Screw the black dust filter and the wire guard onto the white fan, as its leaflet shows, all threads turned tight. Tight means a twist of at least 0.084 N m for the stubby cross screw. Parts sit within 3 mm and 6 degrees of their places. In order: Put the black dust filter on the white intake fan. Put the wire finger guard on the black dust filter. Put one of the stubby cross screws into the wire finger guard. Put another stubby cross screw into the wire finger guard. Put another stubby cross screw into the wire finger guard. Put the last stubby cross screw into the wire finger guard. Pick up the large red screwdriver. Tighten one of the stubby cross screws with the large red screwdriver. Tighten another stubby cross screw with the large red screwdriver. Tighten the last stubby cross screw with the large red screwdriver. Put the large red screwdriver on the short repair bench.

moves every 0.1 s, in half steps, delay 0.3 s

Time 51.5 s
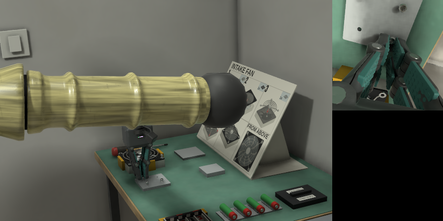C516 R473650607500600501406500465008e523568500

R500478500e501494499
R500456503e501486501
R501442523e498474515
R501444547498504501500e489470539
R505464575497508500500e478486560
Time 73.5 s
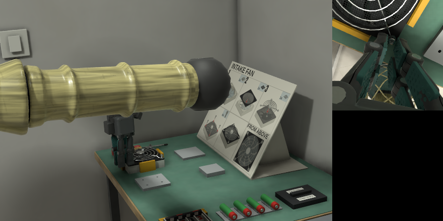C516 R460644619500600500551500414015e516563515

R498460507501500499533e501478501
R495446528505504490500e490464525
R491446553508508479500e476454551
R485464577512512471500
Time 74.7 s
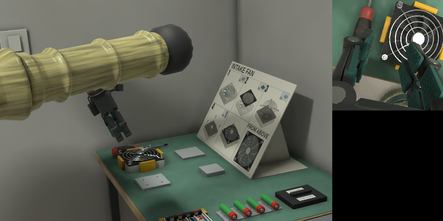C516 R456631647537592513537498407048e497549545

R509532508
R503514500e506514498
R499504499
hold
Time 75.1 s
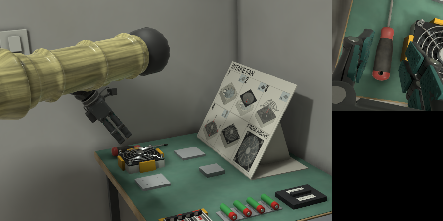C516 R456638662553583516530499405048e485552556

hold
R504512502500494500495
R510526502500490500500
R515534502500488500500e512518487
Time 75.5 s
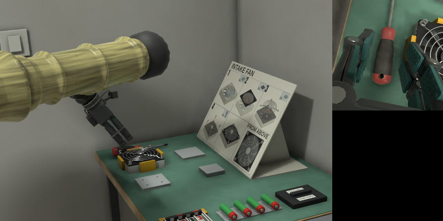C516 R456640662554583517530500405048e485553556

R514534504500488500500e512522487
R510530502501492502500
R506524500
R504508502
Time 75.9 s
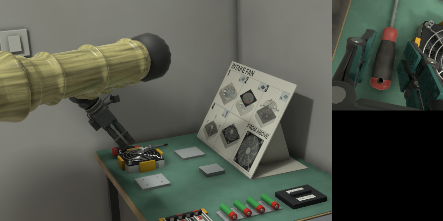C516 R458645662552583520536500407043e487555554

hold
hold
R500500500500500500460
R500500500500500500460
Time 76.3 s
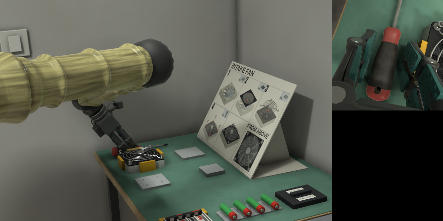C516 R460650663551583522539500408043e487558554

R499500499500500500460
R500500500500500500467
hold
hold
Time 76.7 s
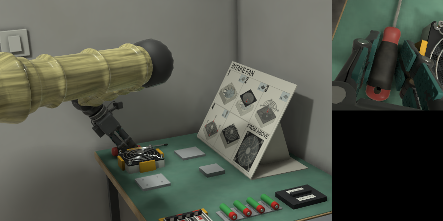C516 R460650663551583522539500408032e487558554

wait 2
R496480498
R490456495e504478499
R481434490
R473426481498500504500e513458491
R460430463494500511500
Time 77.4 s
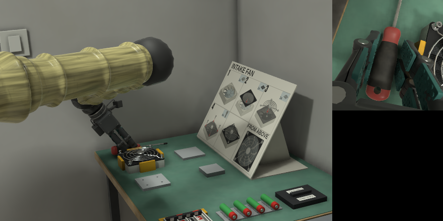C516 R459647662551583522539500408032e487557554

R450444446490502519500e527478473
R443456436489502523500
R441464430488502526500
R442468428488502526500e530504468
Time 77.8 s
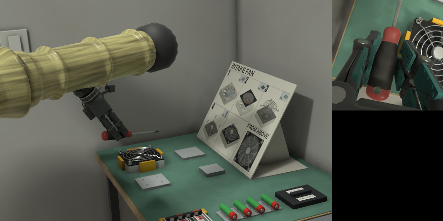C516 R452632656547586520540500408032e490548551

R442466431488502529500
R445468431488502529500
R448468432487502528500e530518468
R448472432487502528500e526530469
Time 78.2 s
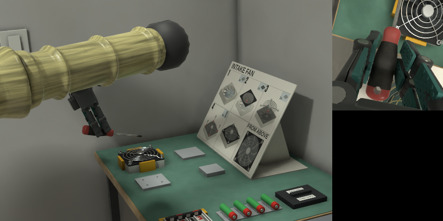C516 R440624642530595513538501408032e497546544

R453478435487502528500e525526470
R471498449489502523500e520528472
R485522462490502519500e519542476
R505542485e513538481
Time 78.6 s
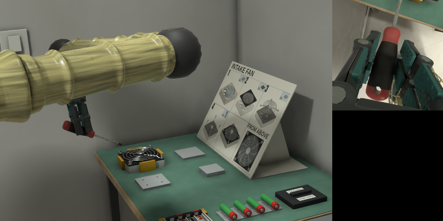C516 R428618627510599505537501407032e503550537

R520550501497500505500e506534489
R529518512e508510488
R532490512e506492492
R535470512501500499500e508478491
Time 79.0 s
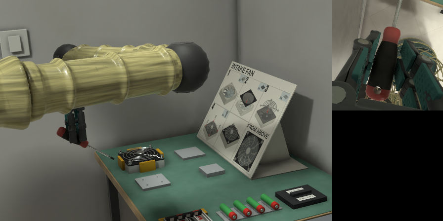C516 R427623621499600500536500407032e507557532

R535468512e506482492
R536466514e506478492
R536470514500500497500e506480492
R537472515e505486493
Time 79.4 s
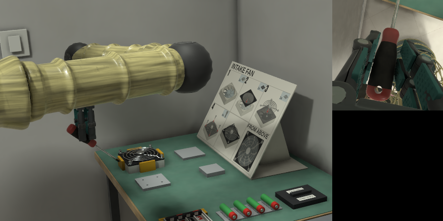C516 R434621623498600499536500407032e509557530

R539474517
R541480517502500496500
R543482515e506488492
R544484517
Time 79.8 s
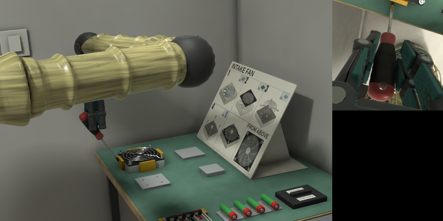C516 R441616626499600499536500407032e510553528

R543488515
R536488514
R525494510e504502496
R514496507e500506500
